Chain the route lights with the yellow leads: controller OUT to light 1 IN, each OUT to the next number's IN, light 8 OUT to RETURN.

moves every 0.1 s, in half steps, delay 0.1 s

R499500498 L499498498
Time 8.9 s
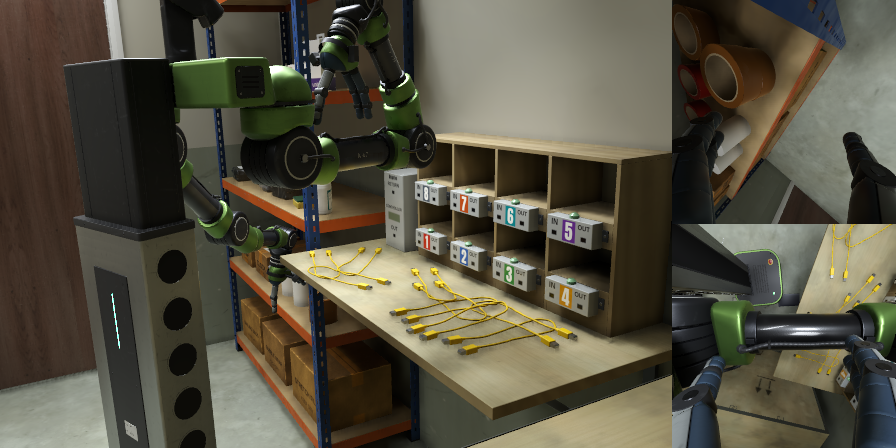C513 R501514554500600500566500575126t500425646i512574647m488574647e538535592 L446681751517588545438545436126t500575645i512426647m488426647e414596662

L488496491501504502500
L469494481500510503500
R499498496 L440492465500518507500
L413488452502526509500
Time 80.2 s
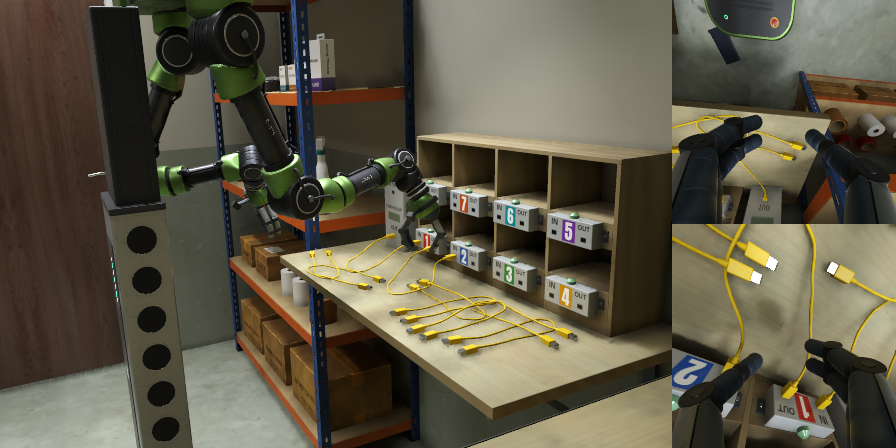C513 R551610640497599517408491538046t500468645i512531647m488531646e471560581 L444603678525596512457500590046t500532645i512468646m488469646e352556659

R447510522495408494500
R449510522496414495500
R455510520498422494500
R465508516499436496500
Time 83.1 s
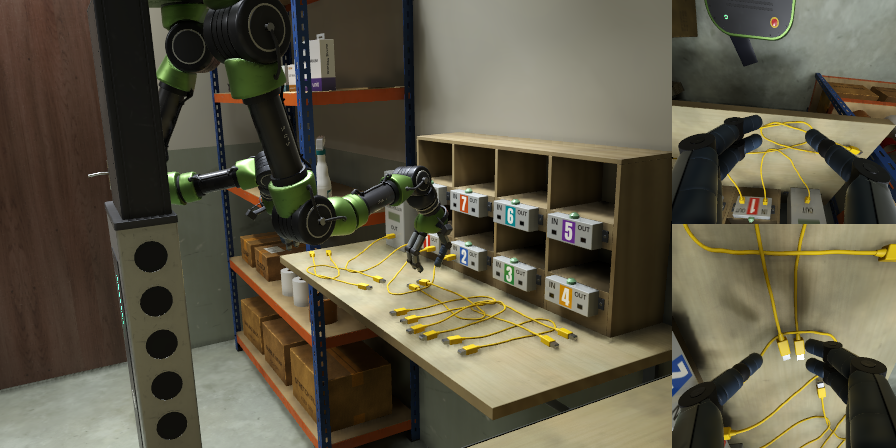C513 R552614612492599507412496453046t500468645i512531647m488531646e478564541 L460603644525596512458500591046t500532645i512468646m488469646e367556626

R507526500
R507518502
hold
hold
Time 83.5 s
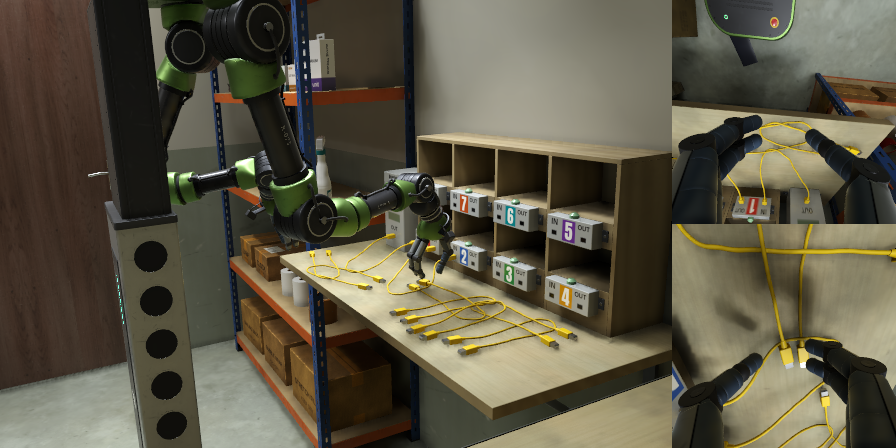C513 R553619613491599506412495453046t500468645i512531647m488531646e479563542 L460603645525596511458500591046t500532645i512468646m488469646e367556625

hold
hold
hold
hold
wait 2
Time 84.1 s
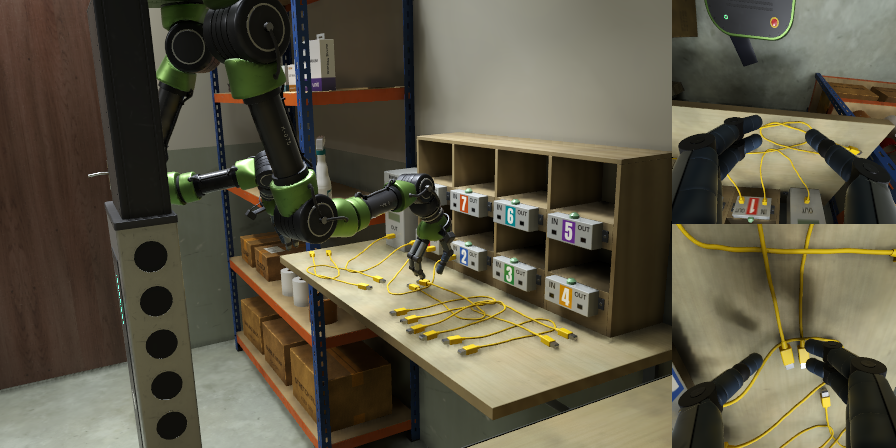C513 R553619613491599506412495453046t500468645i512531647m488531646e479563542 L460603644525596511458500591046t500532645i512468646m488469646e367556625

R500498500
hold
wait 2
R492502509500498500500t500504500i500496500m500496500
R486506518500494500500t500508500i500493500m500493500
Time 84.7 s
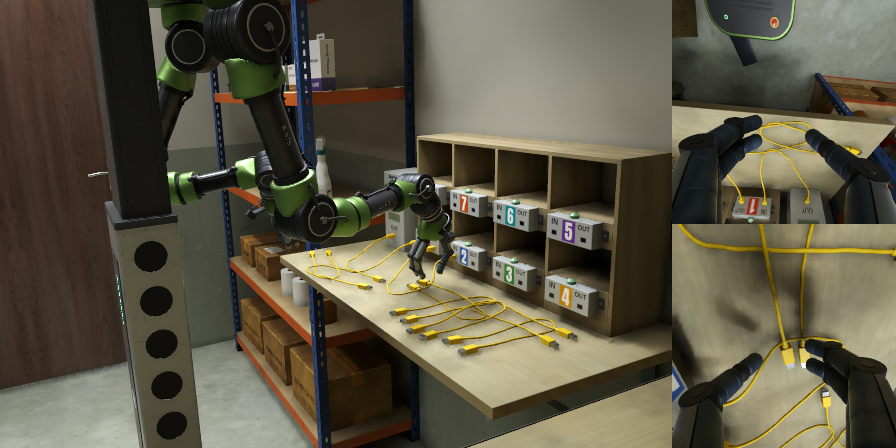C513 R553619613491599506412495453046t500468645i512531647m488531646e480563542 L460603644525596511458500591046t500532645i512468646m488469646e367556625

R479512528500492500500t500508498i500493498m500494499
R478516531500492500500t500502500i500497500m500498500
R480518530502494499500t500504500i500496500m500496500
R484520522500494500500t500503501i500497501
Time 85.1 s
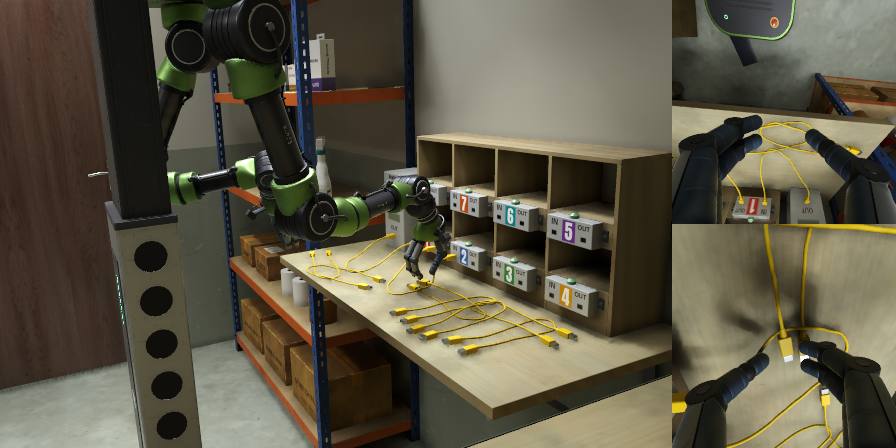C513 R551620617491599506414495449032t500475644i512524646m488525646e480563544 L460603644525596512458500591046t500532645i512468646m488469646e367556625

R491520512m500496501
R495518504500498500500t500506498i500495499m500496499
R497512500t500517494i500486496m500487496
R500508497t500503499i500497499m500497499
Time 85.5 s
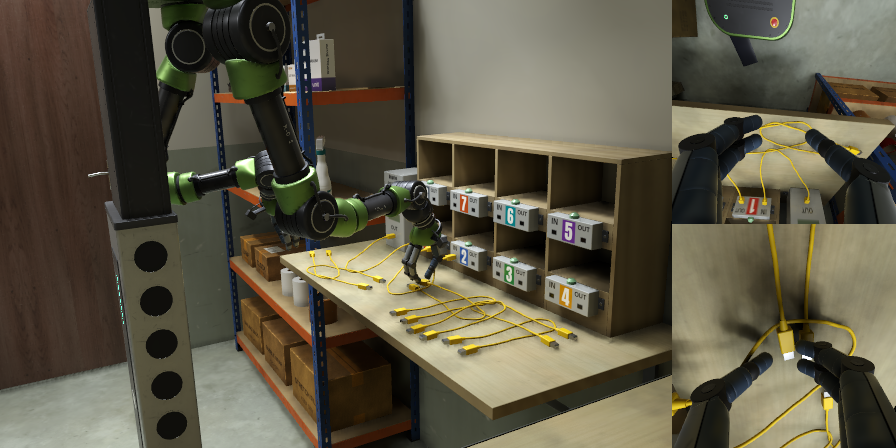C513 R549624620490599505415495447025t500479645i512521646m488521646e480563545 L460603644525596511458500591046t500532645i512468646m488469646e367556625

R504502489t500494502i500503501m500502501
R510500483i500507502
R513498478
R515500477t500498501m500502501
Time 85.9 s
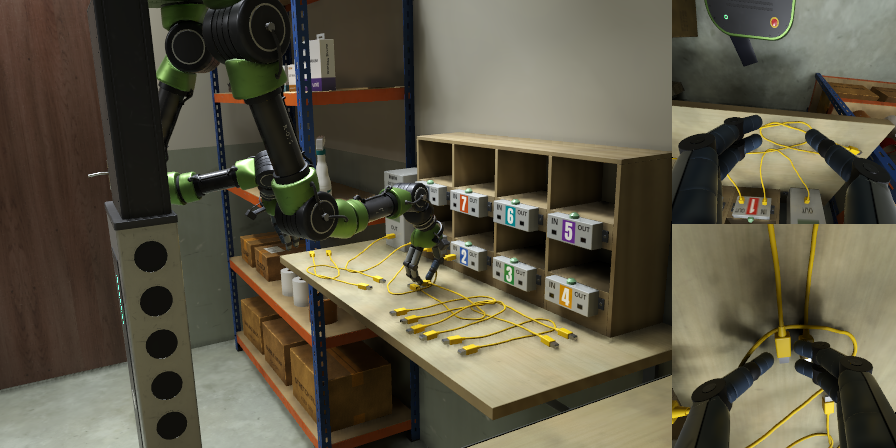C513 R550625619491599506415495447023t500479645i512519646m488519646e480563545 L460603644525596511458500591046t500532645i512468646m488469646e367556625

R511500482
hold
R499498496
hold
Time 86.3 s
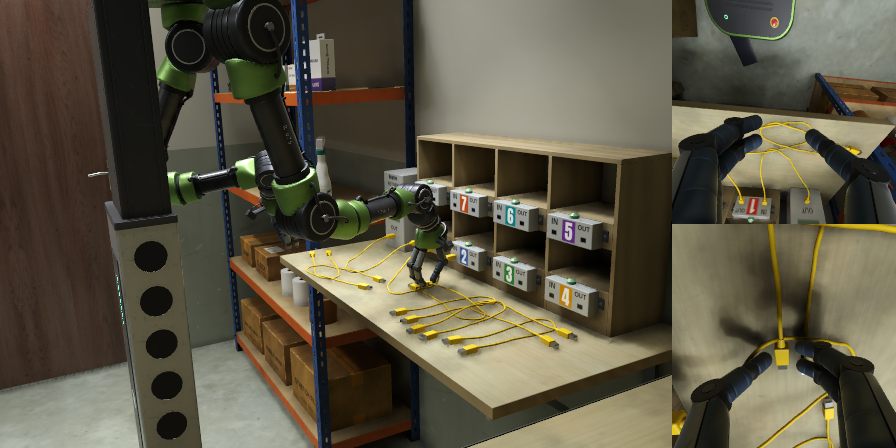C513 R552625616491599506415495447025t500478645i512520646m488520647e480563543 L460603644525596511458500591046t500532645i512468646m488469646e367556625

hold
hold
R503500498488504494500t500503500i500497500m500497500
R507502500479506488500t500507498i500495499m500494499
R507504500477506489500t500503500i500498500m500497500
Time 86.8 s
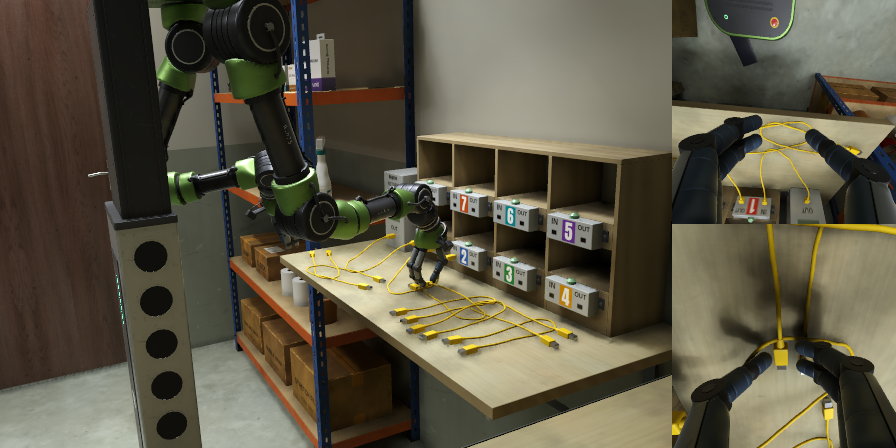C513 R552625616491600505415495448024t500479645i512520646m488520647e480563544 L460603644525596511458500591046t500532645i512468646m488469646e367556625

R504506499484504492500t500508497i500494498m500494498
R502506499t500498501i500500501m500501500
R499504498496502498500i500501501
R499502498t500495502m500503501
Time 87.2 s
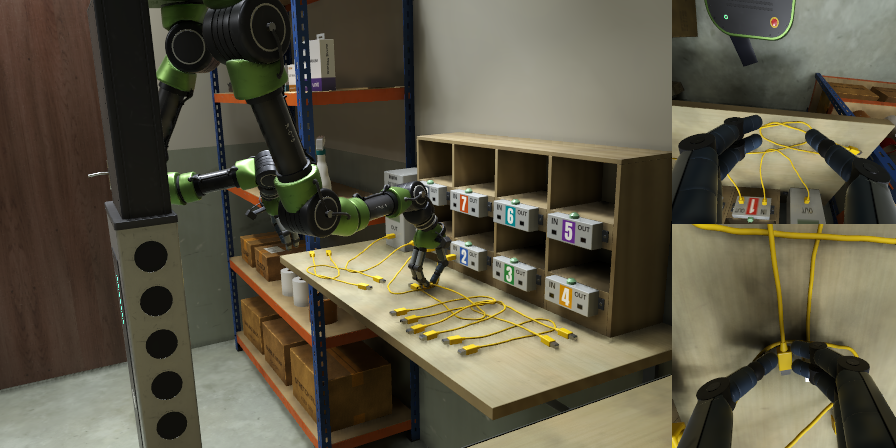C513 R553626616496600494413494451013t500485644i512516646m488515646e481562547 L460603645525596511458500591046t500532645i512468646m488469646e367556625

Ri500503501
Rt500497501
Rt500497501i500504501m500502501
hold
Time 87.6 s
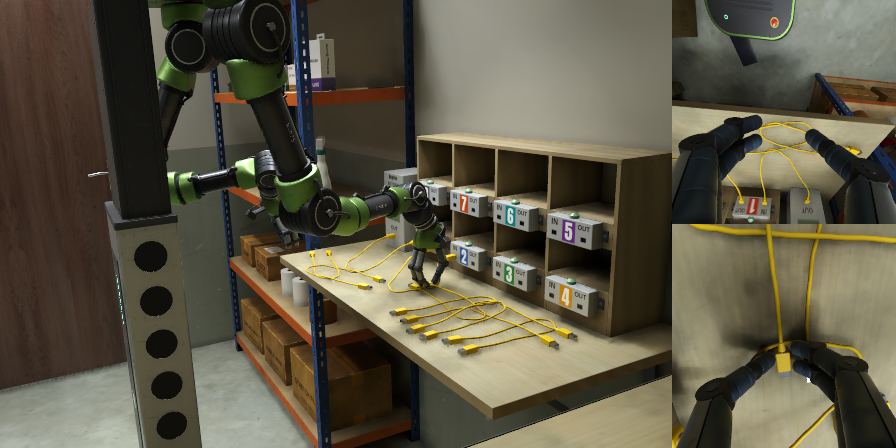C513 R553627616496600493413493451017t500482645i512515646m488516646e482561548 L460603644525596511458500591046t500532645i512468646m488469646e367556626

Rm500503501
Ri500504501
hold
R499502496503500500500t500496500i500507501m500505501
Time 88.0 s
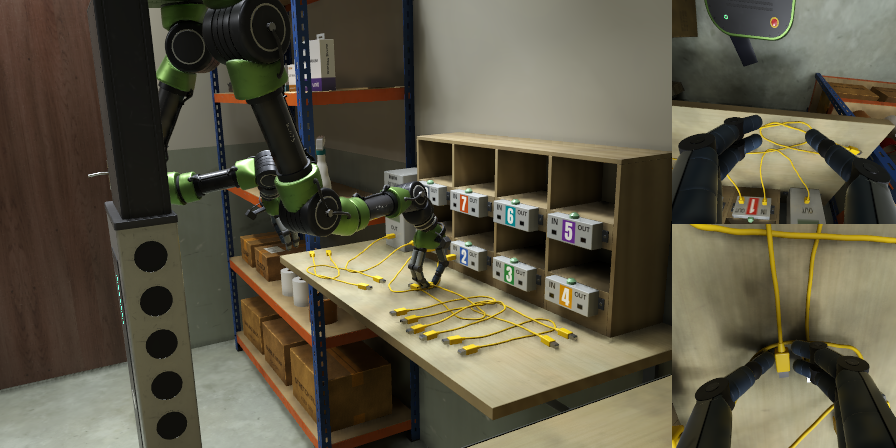C513 R553626616496600493413493451018t500481646i512516646m488517646e482561548 L460603644525596511458500591046t500532645i512468646m488469646e367556625

R502508496514500505500
R502512493526500508500t500496500m500506501
R502512493524502509500t500496501i500506502
Ri500507502
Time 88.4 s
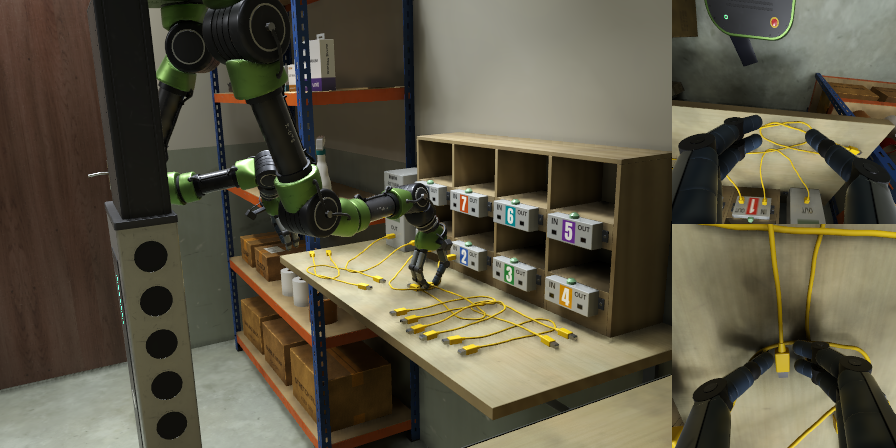C513 R554627616494600499413495451021t500480645i512518646m488519646e482562546 L459603645525596511458500591046t500532645i512468646m488469646e367556625

Rm500505502
Rm500505502
Ri500508503m500502501
hold
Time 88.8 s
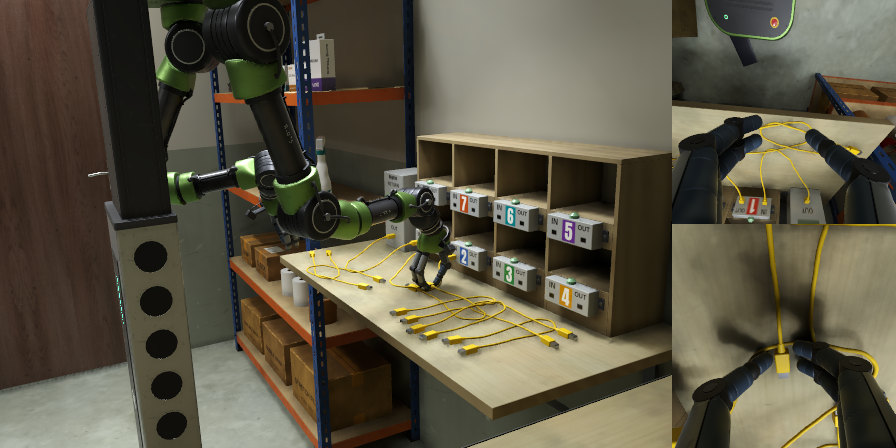C513 R554628616492599506413496451023t500479646i512518646m488521647e481562544 L459603644525596512458500591046t500532645i512468646m488469646e367556625

Ri500509503
R498504497m500499500
hold
Rt500503500i500501502m500494499
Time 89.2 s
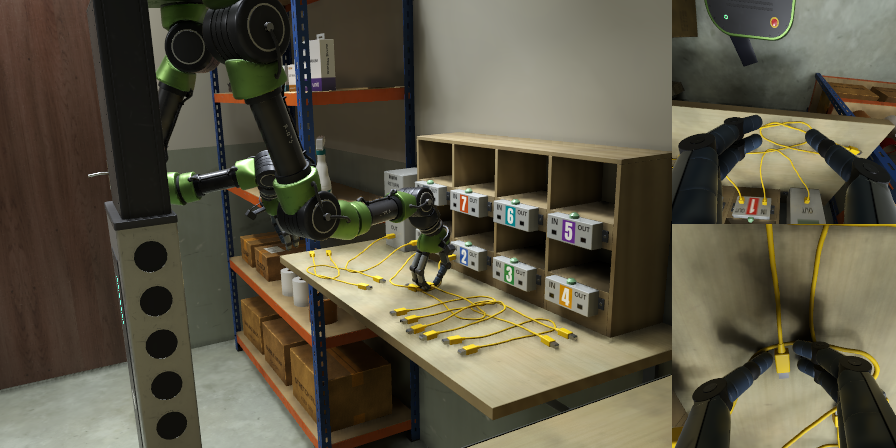C513 R554628616492599506413496451023t500479646i512518646m488522647e481562544 L460603644525596511458500591046t500532645i512468646m488469646e367556625

R497506500501500502500t500505500i500498501m500493499
R498508501t500505500i500497501m500493499
Rt500505500i500496501m500494500
R500508503t500505500i500501500m500495500
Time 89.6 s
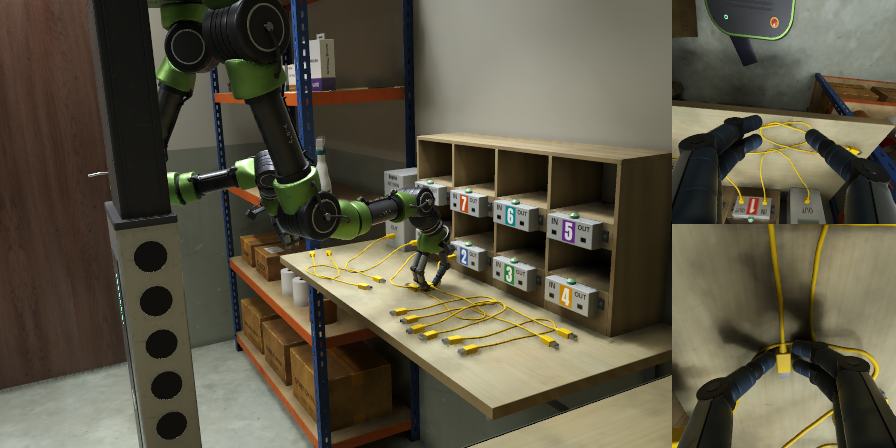C513 R554628616491599506413495451016t500483646i512517646m488515647e481562544 L459603644525596512458500591046t500532645i512468646m488469646e367556625

Rt500506498i500496499m500496499
Rt500518492i500486495m500486494
Rt500527484i500477491m500477489
Rt500528483i500475490m500474487
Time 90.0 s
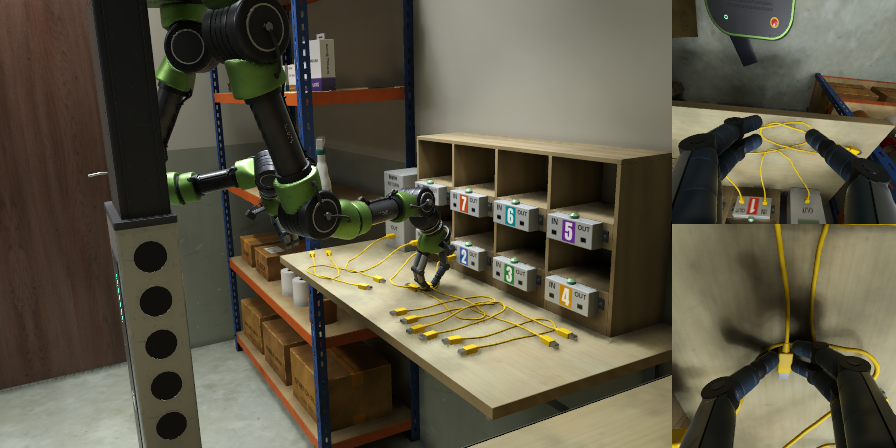C513 R554628616491599506413495451010t500488645i512516645m488514647e482562545 L459603644525596512458500591046t500532645i512468646m488469646e367556625

Rm500474487
hold
Rt500525485
hold
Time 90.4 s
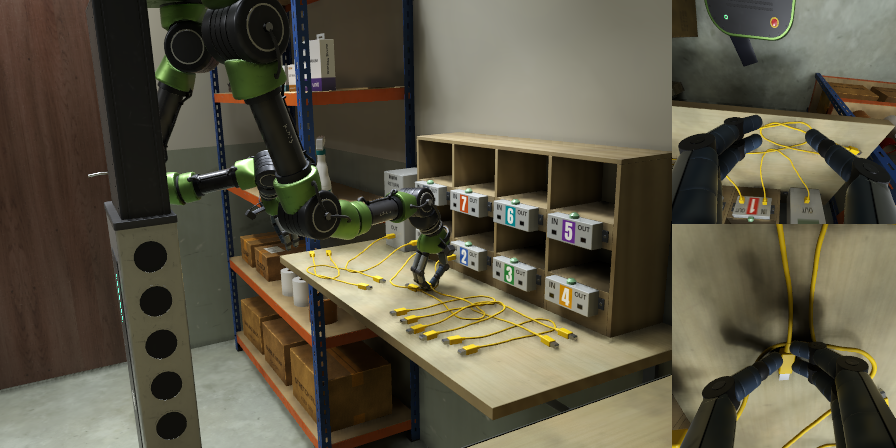C513 R554628616491599506413495451007t500490643i512515645m488515647e482562545 L459603644525596512458500591046t500532645i512468646m488469646e367556625

hold
R501500502
R501494502
R501486502
R500478500
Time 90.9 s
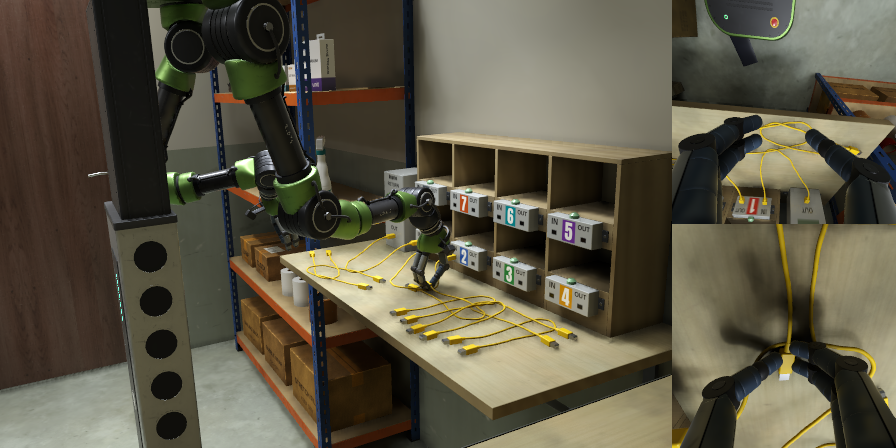C513 R554628616491599506413495451007t500490643i512514645m488515647e482562545 L459603644525596512458500591046t500532645i512468646m488469646e367556625

R499474498
R499476498
hold
R499492498
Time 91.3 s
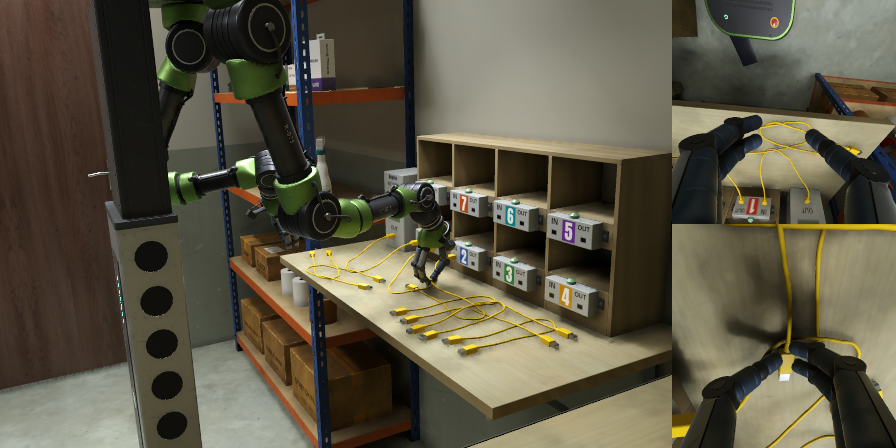C513 R554624616491599506413495451007t500490643i512514646m488515647e481562544 L460603644525596511458500591046t500532645i512468646m488469646e367556626

hold
hold
hold
hold
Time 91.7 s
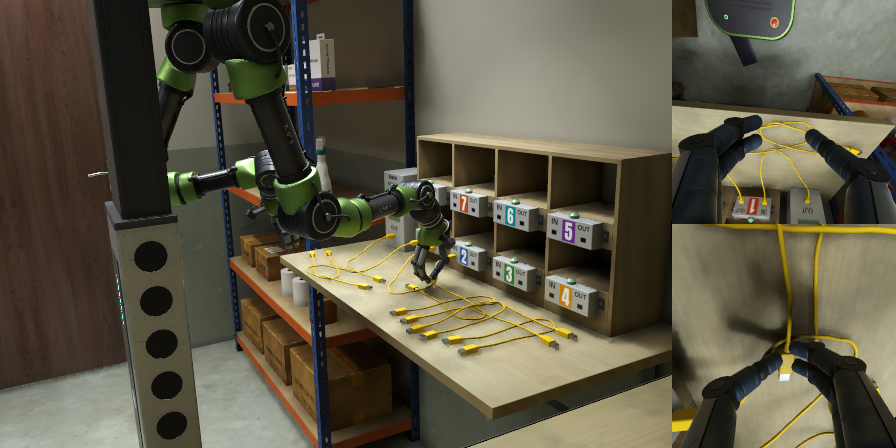C513 R554623616491599506413495451007t500490643i512514646m488515647e481562544 L460603644525596511458500591046t500532645i512468646m488469646e367556625

R501476494501508502500
R504458489501518502500
R518450474501540504500
R531462457499562508500
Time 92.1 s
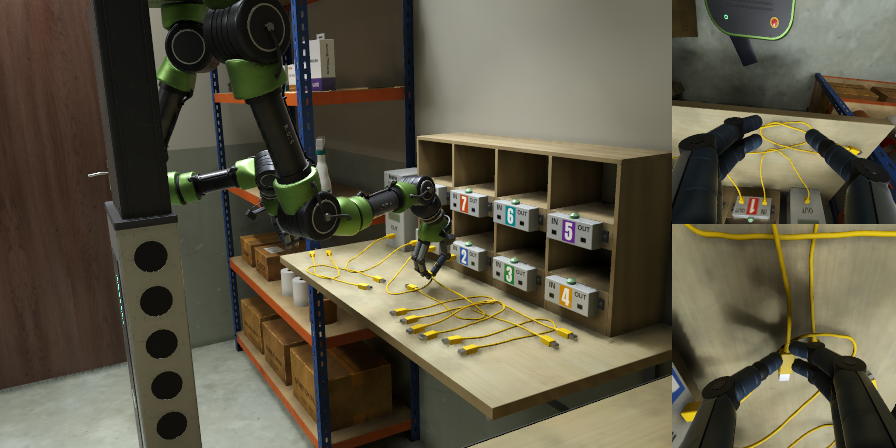C513 R554619615491599507410495457007t500490643i512514646m488515647e481563544 L460603644525596511458500591046t500532645i512468646m488469646e367556626

R542474442500582510500
R547484436500592510500
R549488432503596510500
R551492430503596510500
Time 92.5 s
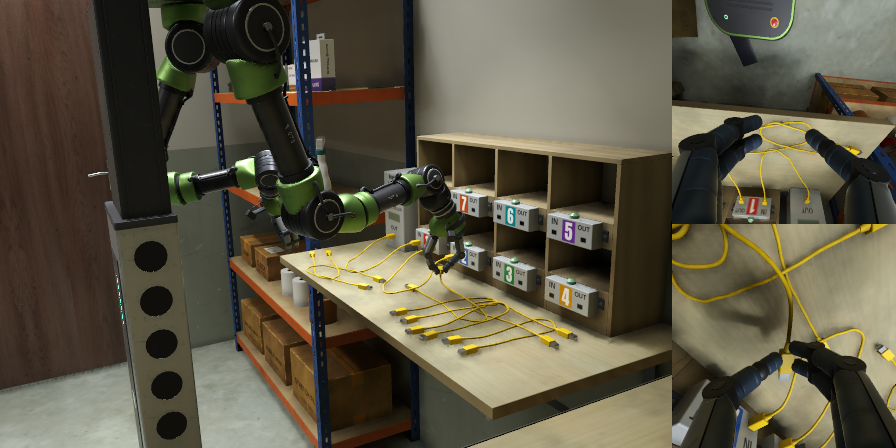C513 R561615606490599513401489502007t500490643i512514646m488515647e483562544 L460603644525596511458500591046t500532645i512468646m488469646e367556625

R551492430504596509500
R553494434504596509500
R558496445506590508500
R566502459506580505500
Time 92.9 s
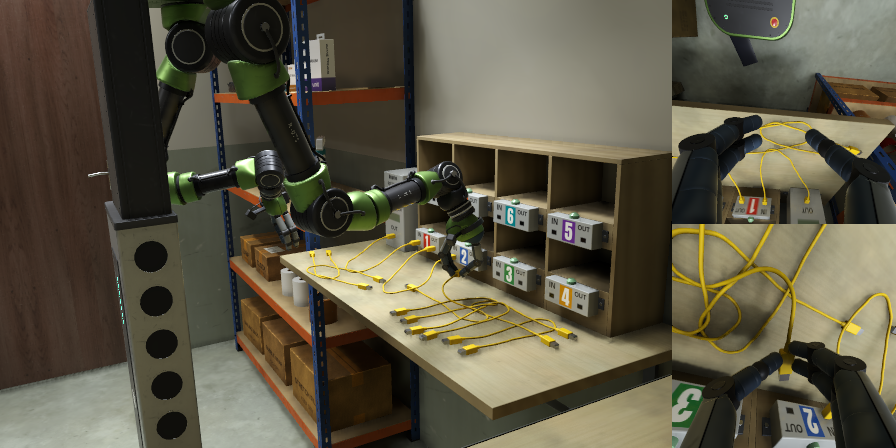C513 R570614595493597521419482555007t500490643i512514646m488515647e488561543 L460603644525596512458500591046t500532645i512468646m488469646e367556625

R567510483505556504500
R558512502501532502500
R537510510
hold
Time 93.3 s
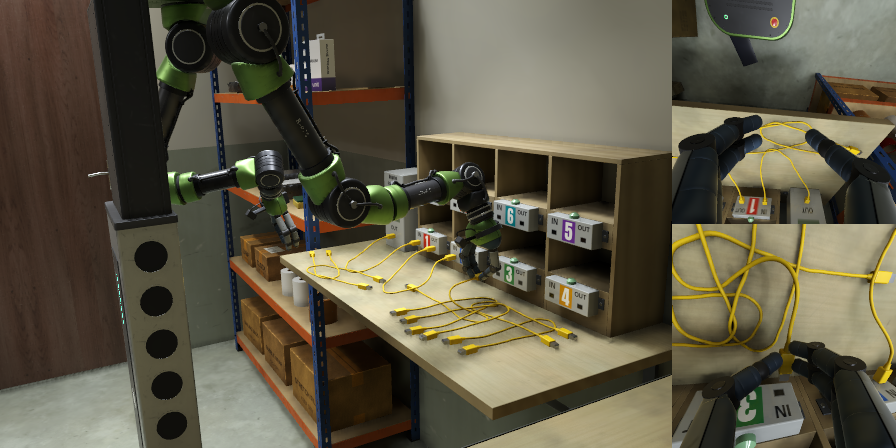C513 R581616592498597525440479577007t500490643i512514646m488515647e497557546 L460603644525596512458500591046t500532645i512468646m488469646e367556625

hold
hold
hold
hold
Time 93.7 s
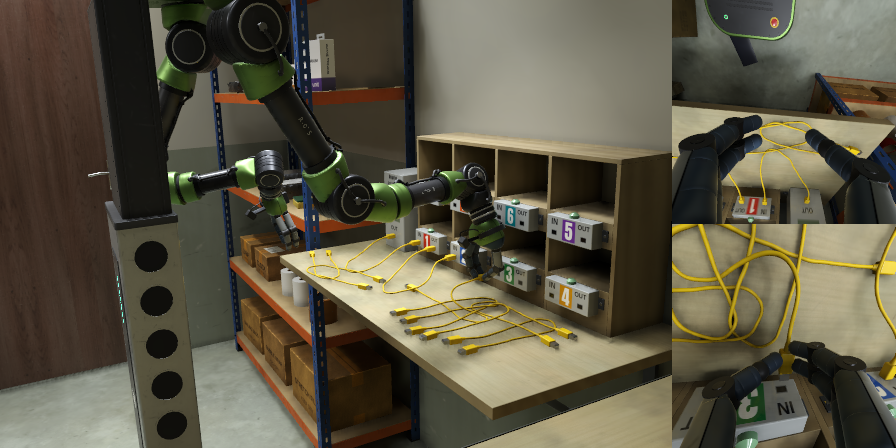C513 R583616592499597525441479578007t500490643i512514646m488515647e499555547 L459603644525596512458500591046t500532645i512468646m488469646e367555626

R500498500
R500498500
hold
hold
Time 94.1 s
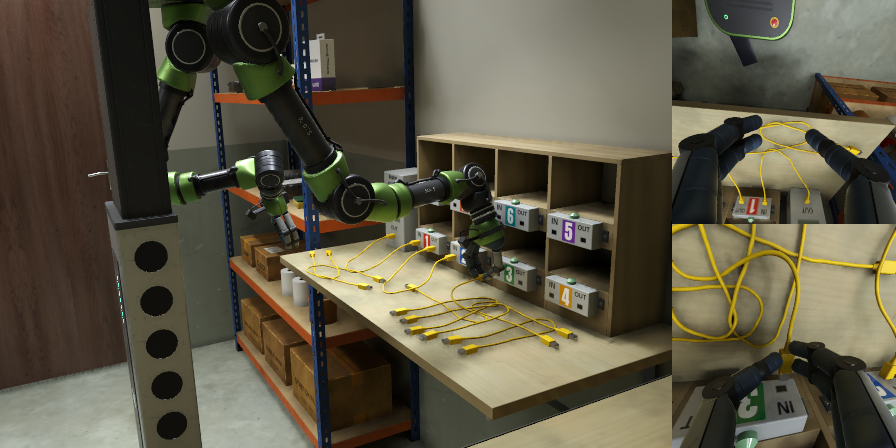C513 R583616592499597525441479578007t500490643i512514646m488515647e499555547 L460603644525596512458500591046t500532645i512468646m488469646e367556626

R506498501
R512498503
R518498507
R518498507
R515500507
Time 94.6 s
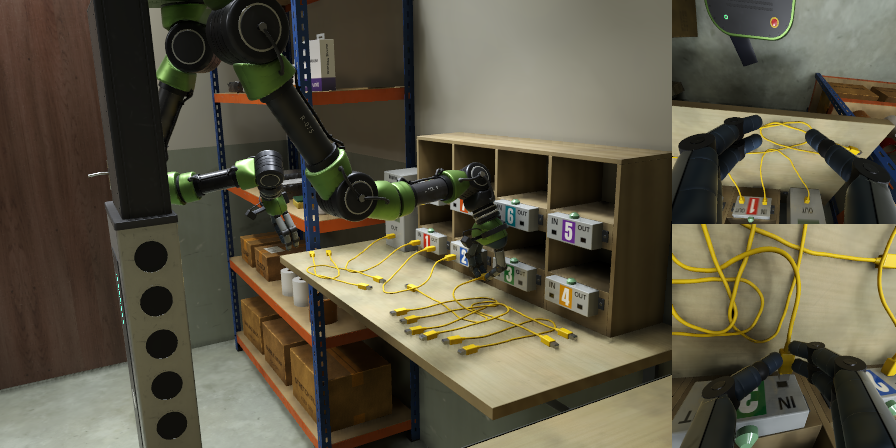C513 R585616593499597525441479578007t500490643i512514646m488515647e501554548 L460603644525596512458500591046t500532645i512468646m488469646e367555626

R512498503
R511498504
R508498504
hold
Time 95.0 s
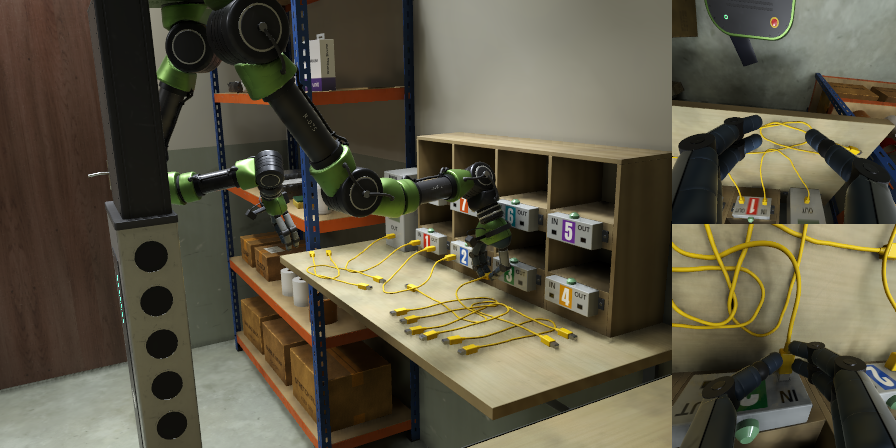C513 R587616594498597525441479578007t500490643i512514646m488515647e503552550 L460603644525596512458500591046t500532645i512468646m488469646e367555626

R504498502
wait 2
R503498500502500499500
hold
R507496502
R511496504
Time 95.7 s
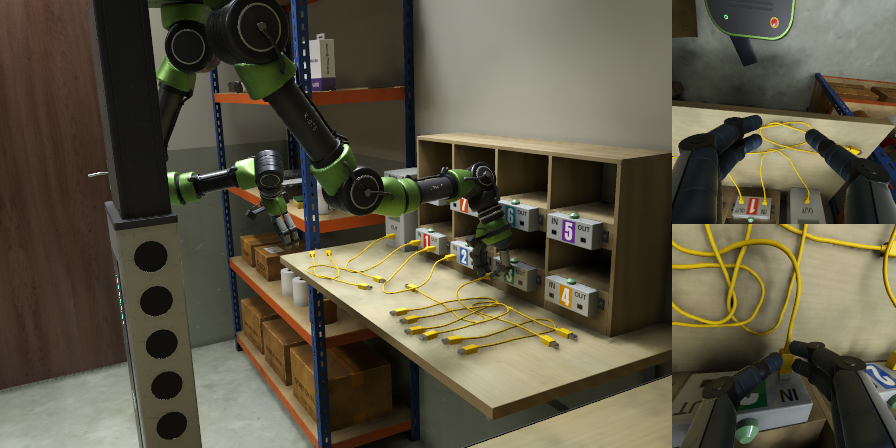C513 R588616594499597525441479578007t500490643i512514646m488515647e504552550 L459603644525596512458500591046t500532645i512468646m488469646e367556625

R515496507
R515498507
R518496507
R519498509
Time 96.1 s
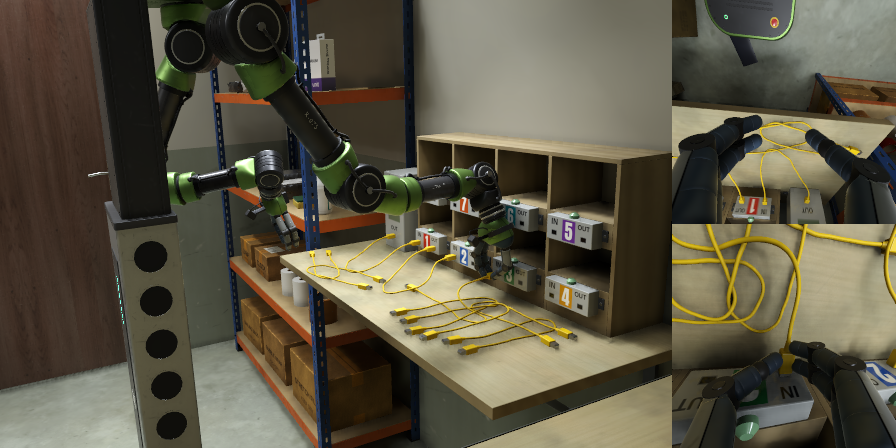C513 R588616595498597525441479578007t500490643i512514646m488515647e506551551 L459603644525596512458500591046t500532645i512468646m488469646e367556625

R519496509
R516498508
hold
hold
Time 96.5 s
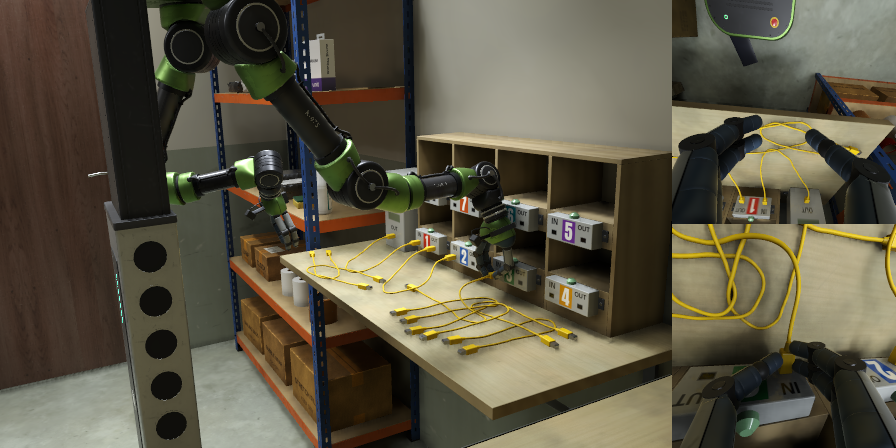C513 R590616595498597525441479578007t500490643i512514646m488515647e507549552 L459603644525596512458500591046t500532645i512468646m488469646e367556625

R504498502i500478490m500474487
R496498498t500515492i500487494m500483492
Rt500494500i500504500m500502498
R496498498t500480502i500516501m500514499
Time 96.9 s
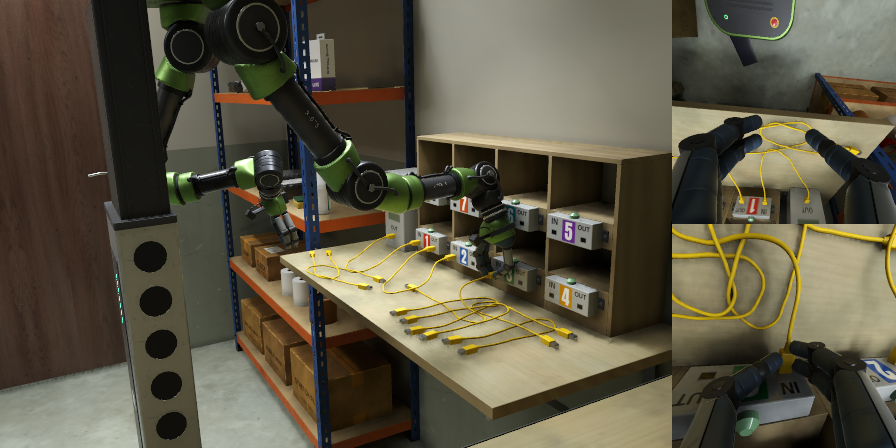C513 R590616595498597525441479578007t500490643i512514646m488515647e506550551 L459603644525596512458500591046t500532645i512468646m488469646e367556625

R496496498t500477502i500518501m500517499
R492492496t500482502i500517501m500515500
R480480490500498500500t500493500i500507500m500507500
R466468488499492498500t500499500i500501500m500501500
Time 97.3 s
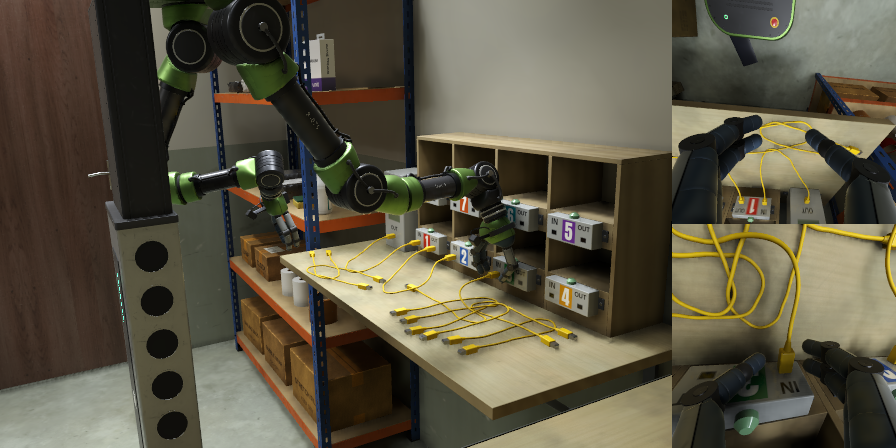C513 R589616595499597525441479578044t500469645i512530646m488530646e505551551 L460603644525596511457500591046t500532645i512468646m488469646e367555626

R444460492498476497500
R425462503496456495500
R413476520495436494500
R409492532495424494500
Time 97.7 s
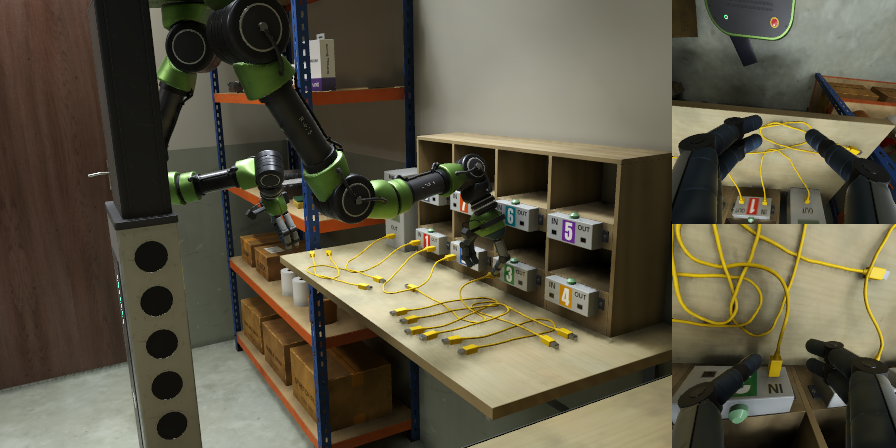C513 R582610594498597524432481570046t500468645i512532647m488531646e498556547 L460603644525596512458500591046t500532645i512468646m488469646e367555626

R412504540494418492500
R415510543496416491500
R415512543497416490500
R415512543500416490500
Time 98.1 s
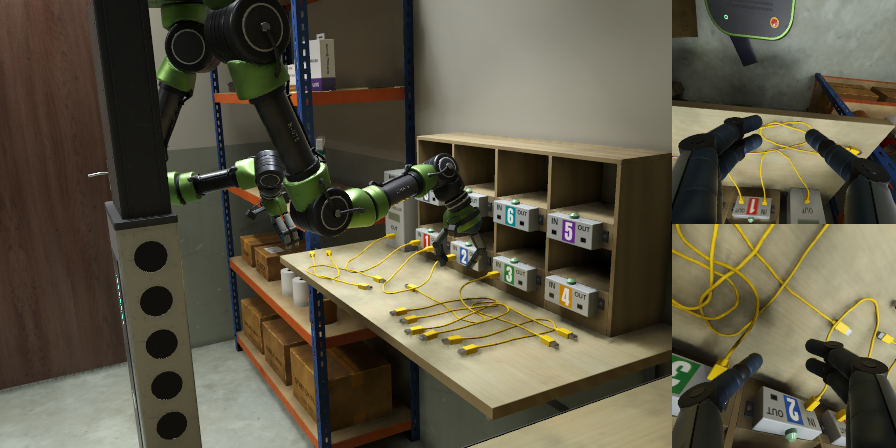C513 R566610601492598518406487532046t500468645i512531647m488531646e486561544 L459603644525596511458500591046t500532645i512468646m488469646e367556625

R415512543501416492500
R416512542503418490500
R422516540504422492500
R430522534504430492500
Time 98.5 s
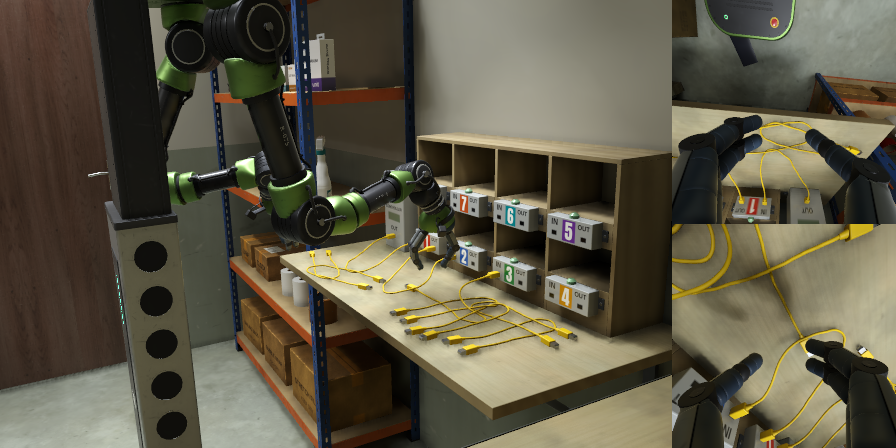C513 R554612608490599513401492489046t500468645i512531647m488531646e477564540 L460603644525596511458500591046t500532645i512468646m488469646e367556625

R451532524504448495500
R468538514503468498500
R486530505503484500500
hold
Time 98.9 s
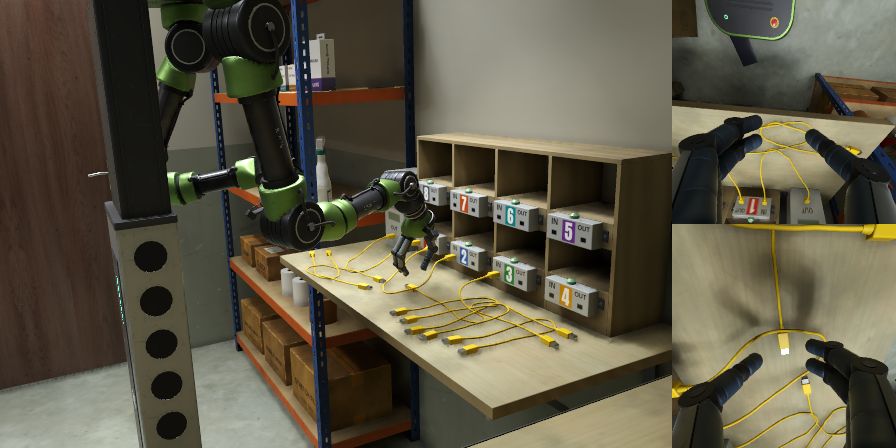C513 R543616613490599510412496452046t500468645i512531647m488531646e473565537 L460603644525596511458500591046t500532645i512468646m488469646e367556625

hold
hold
hold
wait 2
R506504488500502500500t500508500i500492500m500492500
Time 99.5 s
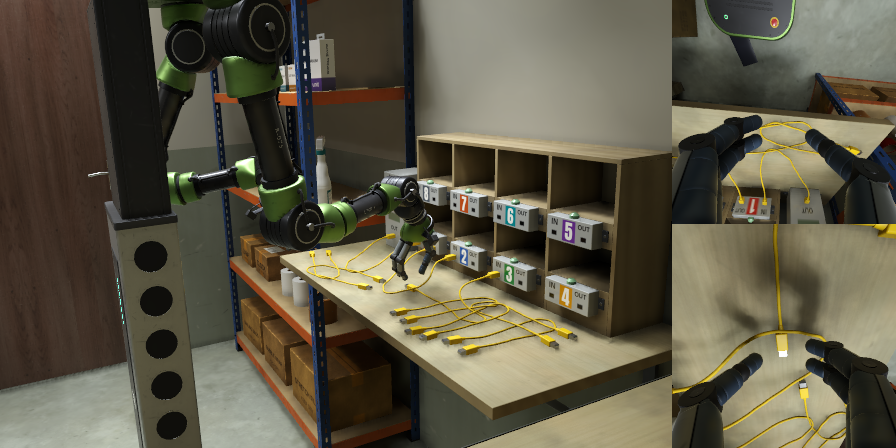C513 R542619614489599511414496448046t500468645i512531647m488531646e473565537 L460603644525596511458500591046t500532645i512468646m488469646e367556625

R512508476t500511500i500488500m500489500
R520518466t500503500i500497500m500498500
R522524462498502501500t500513496i500490497m500490497
R520530466t500502500i500499500m500499500
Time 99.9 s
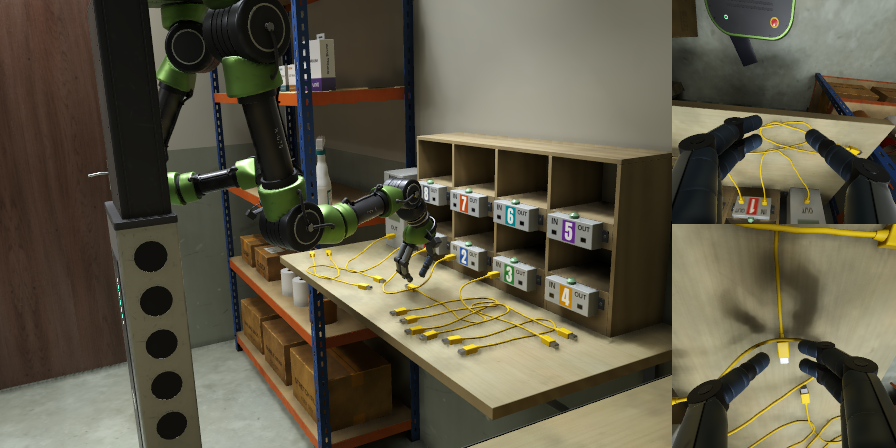C513 R544620612489599511414496449031t500476645i512524647m488524646e473566536 L460603644525596511458500591046t500532645i512468646m488469646e367556625

R514532472t500511497i500490498m500491498
R508528484500502500500t500498502i500500501m500501502
R503524490t500505499i500496499m500497500
R500516497t500514495i500489497m500489497
